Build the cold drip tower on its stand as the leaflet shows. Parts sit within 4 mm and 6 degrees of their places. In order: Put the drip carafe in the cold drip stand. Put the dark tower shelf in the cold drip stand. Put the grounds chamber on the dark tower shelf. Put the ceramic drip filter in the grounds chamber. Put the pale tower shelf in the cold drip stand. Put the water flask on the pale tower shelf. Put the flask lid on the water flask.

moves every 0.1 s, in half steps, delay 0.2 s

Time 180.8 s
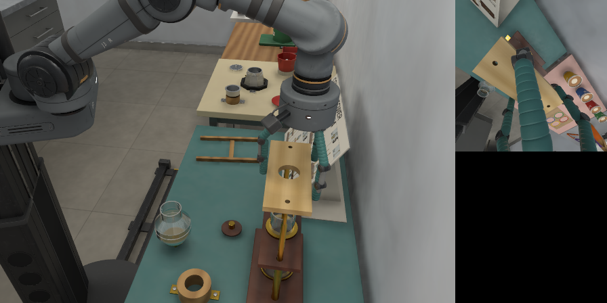C538 R532627394500600500598500483121e476539404

R500534500
R500538500
R500536500
R500528500
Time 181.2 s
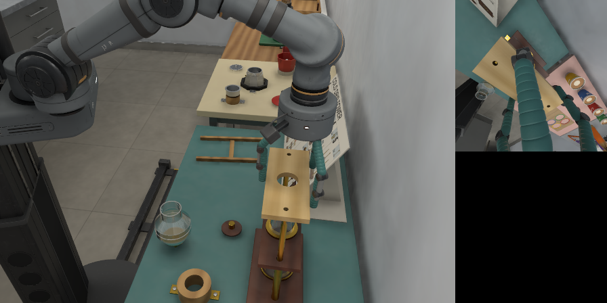C538 R532633394500600500599500483121e477542404

R500514500
hold
hold
R500502500500500500510
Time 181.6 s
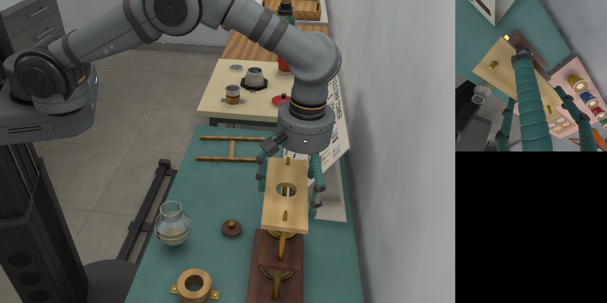C538 R532638394500600500599500483121e477544403

hold
hold
hold
hold
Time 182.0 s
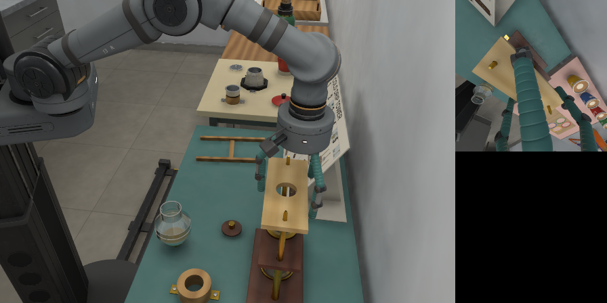C538 R532638394500600500599500483128e477544403

hold
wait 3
R500482500
R498462502
R490448504
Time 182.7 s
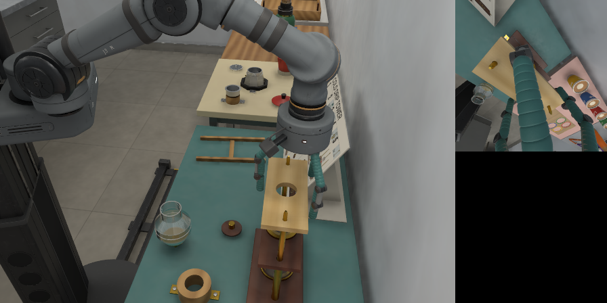C538 R532637394500600500599500483128e477543403

R474448506
R446456510500500502500
R418470519500500502460
R402490525500500504460e424454503
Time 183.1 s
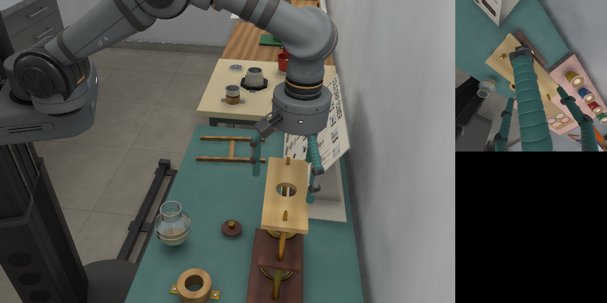C538 R526626395500600500599500483128e470535404

R398510527502500504460
R400528529502500504460
R404538529502500506464
R408544531
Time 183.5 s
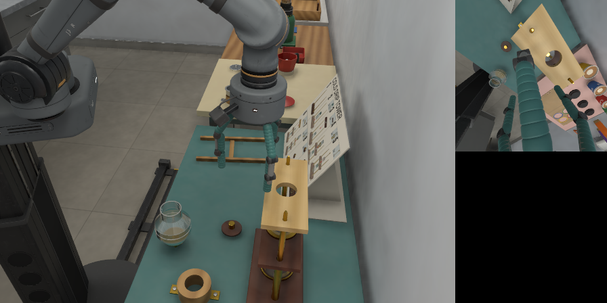C538 R505628401499600500599501483107e454525405

R410546531502500506500
R410550531
R412554531502500504500
R416556531502500504500
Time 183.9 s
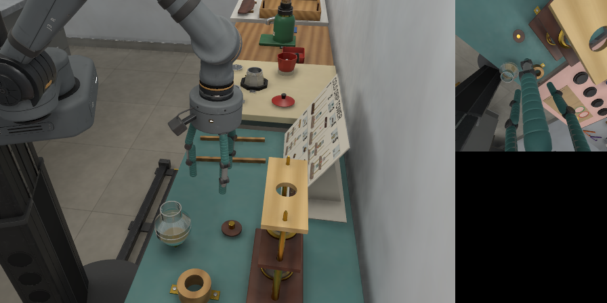C538 R486638407496600500599504483080e446523407

R420558529502500504500
R426562525
R438562520e520524518
R460552514500500502500e530524514
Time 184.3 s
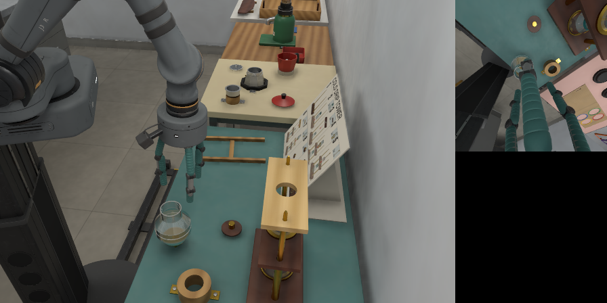C538 R467653414494600501598506483080e444525410

R480538508e528522510
R492520504
hold
hold
